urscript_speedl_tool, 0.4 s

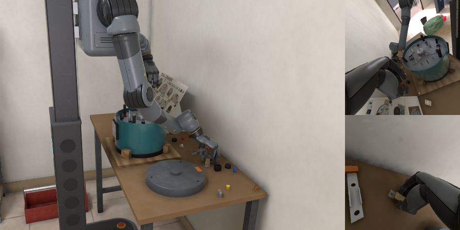R 194 665 1312, 0 100 1, 99 0 -16, 17, tips 16 31 123, 25 64 125, 6 65 124, -13 41 62. L -106 409 1628, 0 100 0, -52 0 85, 17, tips 17 -30 123, 25 -64 124, 6 -63 124, -13 -40 66. Base. Camera 682, 1 33 94, 100 -5 0

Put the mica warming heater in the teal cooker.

speedl(in_tool([0.000, -0.003, -0.058, 0.00, 0.00, 0.00]), a=5) # right
rq_move(248) # right
set_thumb([0.000, 0.000, 0.000]) # right
set_index([0.000, 0.000, 0.000]) # right
set_middle([0.000, 0.000, 0.000]) # right
set_ring([0.000, 0.003, -0.009]) # right
speedl(in_tool([0.000, 0.000, 0.000, 0.00, 0.00, 0.00]), a=5) # left
rq_move(209) # left
set_thumb([0.000, 0.000, 0.000]) # left
set_index([0.000, 0.000, 0.000]) # left
set_middle([0.000, 0.000, 0.000]) # left
set_ring([0.000, 0.000, 0.000]) # left
set_base([0.000, 0.000, 0.000])
